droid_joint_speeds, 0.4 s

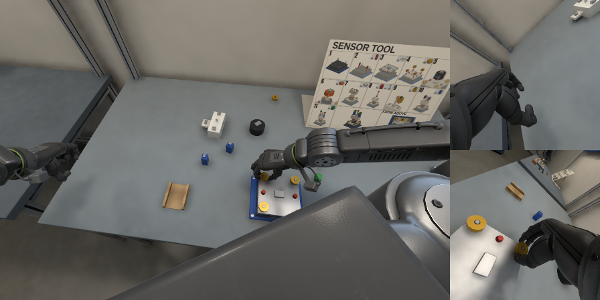R joints 85 94 -125 143 51 -30 9, 291 -232 62, 0 0 -100, 63 78 0, 23, tips 14 22 104, 21 57 106, 5 57 105, -8 35 47, -18 35 43. L joints 106 70 -124 118 63 -39 38, 491 257 132, 0 0 -100, -92 40 0, 20, tips 14 -17 90, 14 -62 92, 5 -36 62, -8 -34 55, -18 -32 50. Torso joints 745. Base. Head -23 57. Camera 116 -27 582, 50 -21 -84, -39 -92 0

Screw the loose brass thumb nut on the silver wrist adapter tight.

[0.00, -0.23, 0.23, -0.38, 1.85, -0.32, -2.51, 0.58, -0.002, -0.016, 0.000, -0.002, 0.020, -0.002, 0.000, 0.015, 0.001, 0.000, 0.001, 0.003, -0.002, -0.001, 0.005, 0.00, 0.00, 0.00, 0.00, 0.00, 0.00, 0.00, 0.75, 0.000, 0.000, 0.000, 0.000, 0.000, 0.000, 0.000, 0.000, 0.000, 0.000, 0.000, 0.000, 0.000, 0.000, 0.000, 0.000, 0.000, 0.000, 0.000, 0.00, 0.00]
